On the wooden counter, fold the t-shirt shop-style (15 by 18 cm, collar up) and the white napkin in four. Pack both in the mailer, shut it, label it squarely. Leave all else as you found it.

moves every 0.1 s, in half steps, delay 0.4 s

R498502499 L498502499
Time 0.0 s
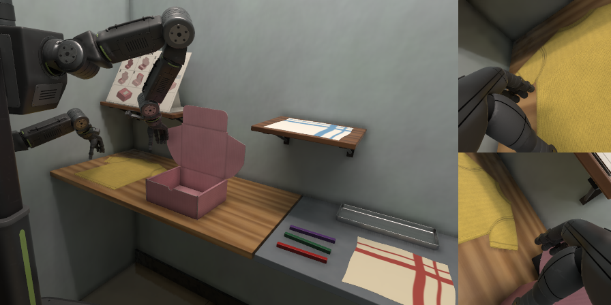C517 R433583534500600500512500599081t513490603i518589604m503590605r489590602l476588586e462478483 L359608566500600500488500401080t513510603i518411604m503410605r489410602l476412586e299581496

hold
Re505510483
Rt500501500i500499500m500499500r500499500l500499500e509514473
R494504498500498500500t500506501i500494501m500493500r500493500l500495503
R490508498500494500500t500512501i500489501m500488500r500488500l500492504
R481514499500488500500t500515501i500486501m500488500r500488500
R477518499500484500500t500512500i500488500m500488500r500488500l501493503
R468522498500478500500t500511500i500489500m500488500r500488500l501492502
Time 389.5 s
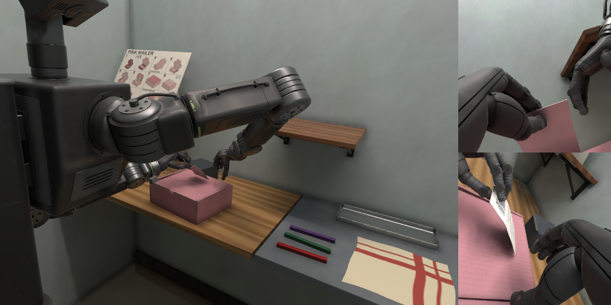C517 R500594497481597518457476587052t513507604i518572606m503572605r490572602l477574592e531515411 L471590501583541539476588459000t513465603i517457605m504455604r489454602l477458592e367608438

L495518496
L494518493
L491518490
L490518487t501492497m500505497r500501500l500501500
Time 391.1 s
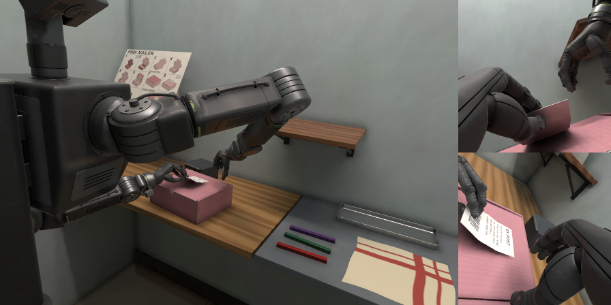C517 R500594497481597518457476587052t513507604i518572606m503572605r490572602l477574592e531515411 L468602497582542539477586455000t513465603i517457605m503456604r489455602l477459592e367609427

hold
L499504497
hold
hold
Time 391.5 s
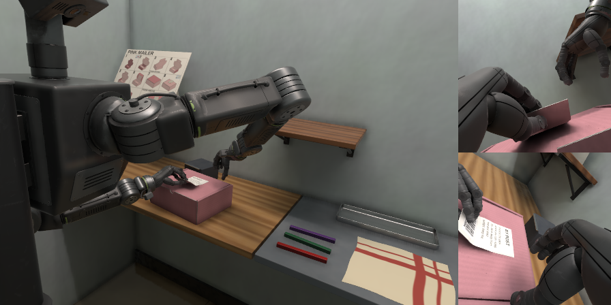C517 R500594497481597518457476587052t513507604i518572606m503572605r490572602l477574592e531515411 L468605497581544538476585454000t513465603i517457605m503456604r489455602l477459592e367609426

hold
R486504507499494497500t500503500i500498500m500497500r500497500l500498500 L498500499
R473508517497488492500i500499500m500499500r500496500l500496500 L498500499500502500500
R457512530494482489500t500511500i500495500m500498500 L497500501500504500500
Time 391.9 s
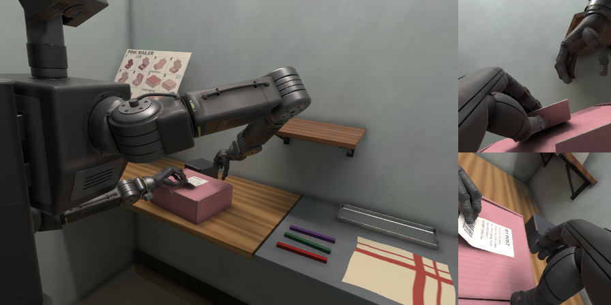C517 R500594497481597518457476587052t513507604i518572606m503572605r490572602l477574592e531515411 L468605497581544538476585454000t513465603i517457605m503456604r489455602l477459592e367609426

R447516539493478486500t500502500i500497500m500497500
R439518544491476485500t500507500i500496500 L495502502500504500500t500492497i500509496m500503498r500501500
R435522547491474485500t500497500i500499500 L496502500500504500500
R434524546491474485500
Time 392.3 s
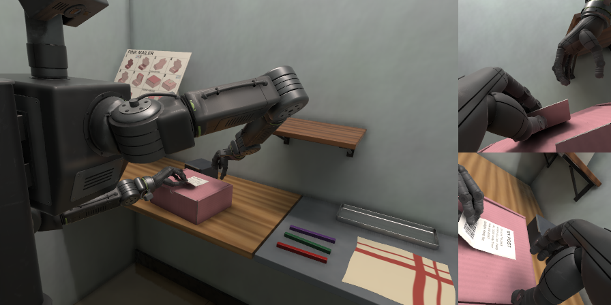C517 R498595498482597516454477586048t513510604i518571606m503570605r490569602l477570592e530514413 L468605497581544538476585454000t513465603i517457605m503456604r489455602l477459592e367609426

R437526543493474484500i500501500
R446526536493474484500e445518562 L498500499
R456526528493474484500e454522548
R469528518493478486500e465526538
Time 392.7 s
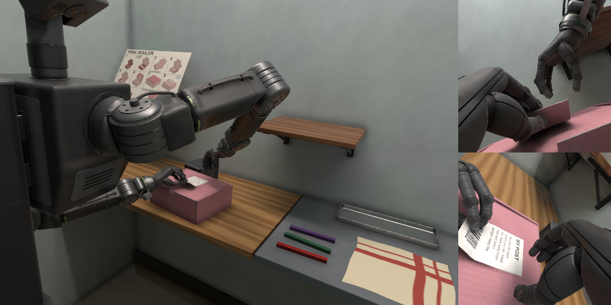C517 R489598505488599509442485580041t513514604i518567606m504567605r490569602l477569592e522512425 L467605497582544536474585454000t513465604i518457605m503456604r489456602l477459592e365609428

R480530511494482489500e473526528
R487528505497488492500e483524521
R492526503e496526509
R496522500
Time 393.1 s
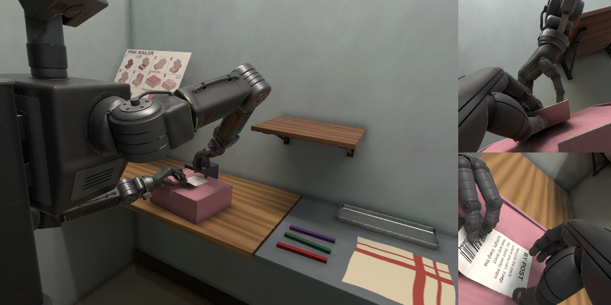C517 R481601511495600504430494571044t513511604i518567606m504567605r490569602l477569592e513514436 L467605497582544536474585454000t513465604i518457605m503456604r489456602l477459592e364609429

R498518499
R498514499500500500500
Re508516497
hold
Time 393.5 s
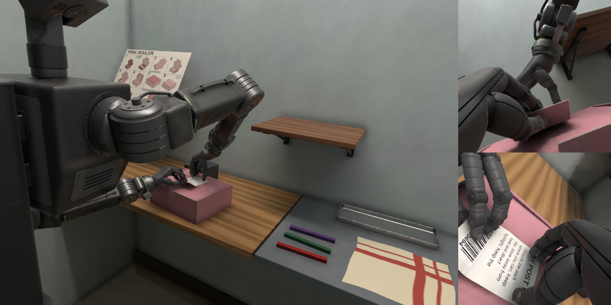C517 R479606512499600501425498566044t513511604i518567606m504567605r490569602l477569592e510518439 L467605497582544536474585454000t513465604i518457605m503456604r489456602l477459592e364609429

R501510498
hold
hold
hold
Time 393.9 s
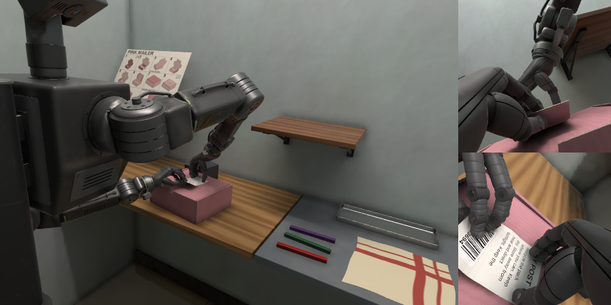C517 R479607512499600501425499566044t513510604i518567605m504567605r490569602l477569592e510520440 L467605497582544536474585454000t513465604i518457605m503456604r489456602l477459592e365609429

Rt500501501
hold
L500502500
Rm500501500
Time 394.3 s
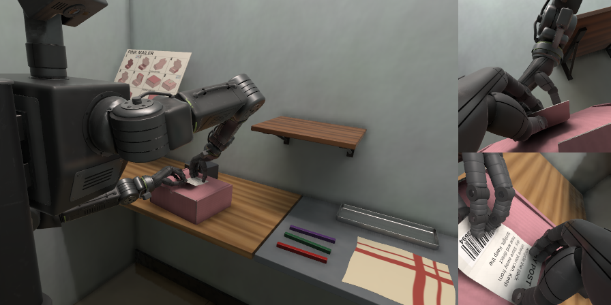C517 R479607512499600501425499566044t513510604i518568605m504567605r490569602l477569592e511521439 L467605497582544536474585454000t513465604i518457605m503456604r489456602l477459592e365609429

Rt499501500
hold
L500502500
hold
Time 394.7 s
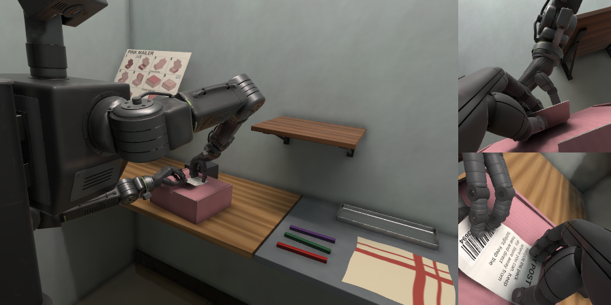C517 R479607512500600501425499566044t513511605i518568606m504567605r490569602l477569592e511521439 L467605497582544536474585454000t513465604i518457605m503456604r489456602l477459592e365609429

hold
L502498501t500495499i499504499m500501500
Rt499501500 L501496503t500499500i500501500m500500501
Rt499500499 L501492503t500501500i500499500m500499500r500499500l500499500
Rm499500501 L499490502t500502499i500499499m500498499r500498500l500498500
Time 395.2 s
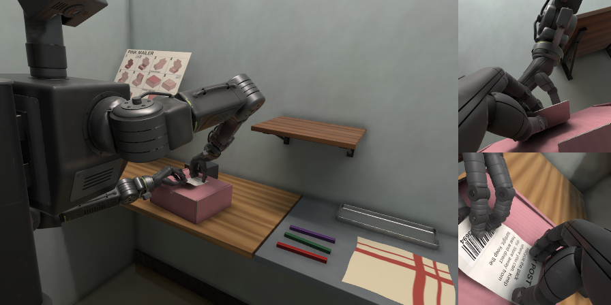C517 R479607512500600501425499566044t513511605i518568606m504568605r490569602l477569592e511521439 L467605497582544536474585454000t513465604i518457605m503456604r489456602l477459592e365609429

L494488500t500503499i500498499m500497499r500497500l500497500
Rt499501500 L489486495t500503500i500497500m500497500r500496500l500496500
Rm500500501 L484486491t500510501i500489501m500491501r500489500l499488500
L477486486t501517501i500484501m500486502r500489500l500481500
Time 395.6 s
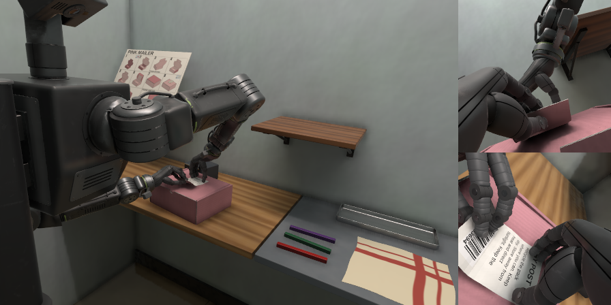C517 R479607512500600501425499566044t513511604i518568606m503568605r490569602l477569592e511521439 L467604497582544536474585454000t513466604i518456605m503455604r489456602l477459592e364609430

L470484483499500502500t502523499i500481500m500482501r500486501l500479500
L463482485501500503500t503527498i500482500m500483501r500485501l500480500
Rm499502501 L458474487500498504500t504529496i500482500m501481500r500481501l500482498
L455468494501498507500t502525496i499482500m501481500r500482501l500485496
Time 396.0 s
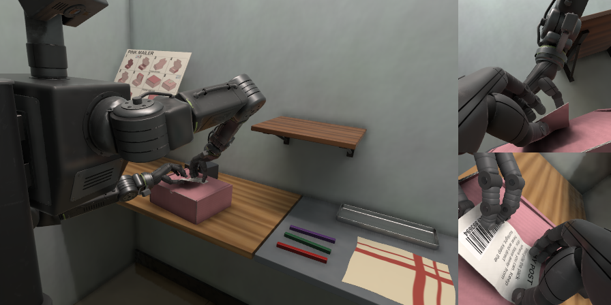C517 R479607512499600501425499566044t513511604i518568606m503567605r490569602l477569592e511521439 L466602497582544536474585454014t511475604i518449605m503448604r489448602l477450592e363609431

L452462506501496509500t500510500i499484499m500483500r500480499l501489495e434482540
L449456520502496512500t499500501i500490498l500492496e430476560
Rm500503501 L443450533503494514500r500492499l499494497e428466576
L442444546503494514500
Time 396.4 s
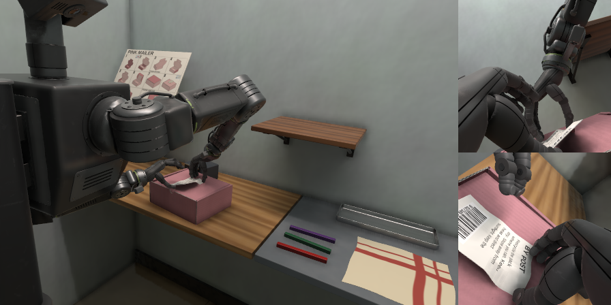C517 R479607512499600501425498566044t512511604i518568606m503567605r490569602l477569592e511521439 L461599495581545536473585454070t514507602i518424606m503424606r489427603l477423591e357608430

Rt500501501 L442444556502492516500t499499500
L446446564500492515500
L450450570500492515500
Rm500503500 L456456571500494515500
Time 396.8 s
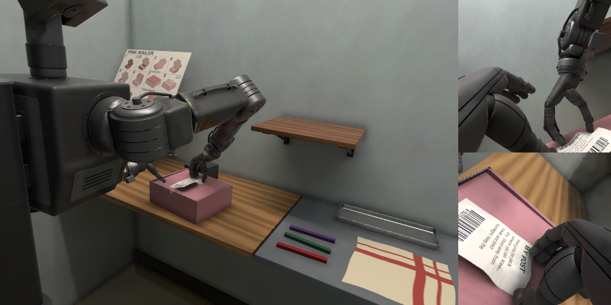C517 R479607512499600502425498566044t512511604i518568606m503567605r490569602l477569592e511521439 L453592498578550538469583454080t513511603i518413605m503411606r489410602l477414587e347605438

L462462567501494513500
Rm500503500 L468468558502494512500
L477476547501496509500
L484484534501496507500
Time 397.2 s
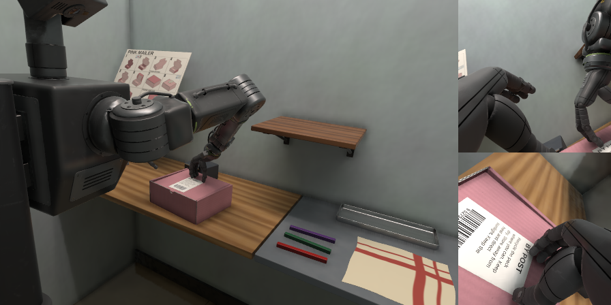C517 R479607512499600501425499566043t512511605i518568606m503567605r490569602l477569592e511521439 L444584508572556541464581453080t513510603i518414605m503411606r489410602l476412586e337597452

Rt499500500
Rt499500499
Rm501500500
hold
